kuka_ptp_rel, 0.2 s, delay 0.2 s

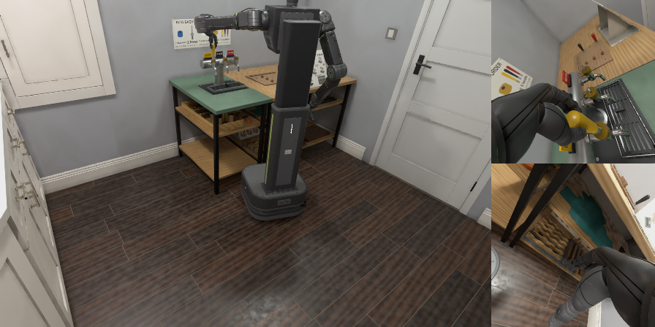R joints -40 13 0 83 1 -11 -2, 163 -299 660, -7 -19 -98, 99 13 -10, 81, tips 13 -10 103, 18 89 104, 3 90 105, -10 90 102, -24 88 86. L joints 72 62 -75 76 105 -60 -43, 576 352 1083, -1 2 -100, -66 75 2, 21, tips 13 -21 105, 22 -53 106, 5 -55 105, -8 -34 51, -17 -33 46. Torso joints 863. Base. Camera -1615 747 1515, 80 -25 -55, -27 -96 5

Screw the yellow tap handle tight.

R: PTP_REL {A1 -0.03, A2 0.00, A3 0.01, A4 0.00, A5 0.00, A6 0.05, A7 0.00}
L: PTP_REL {A1 -0.03, A2 0.07, A3 0.05, A4 0.12, A5 -0.02, A6 0.01, A7 0.05}
L: GRIP(5.9)
L: SET_ring({ring_x 0.1, ring_y 0.0, ring_z -1.4})
L: SET_little({little_x 0.0, little_y -0.4, little_z -1.0})
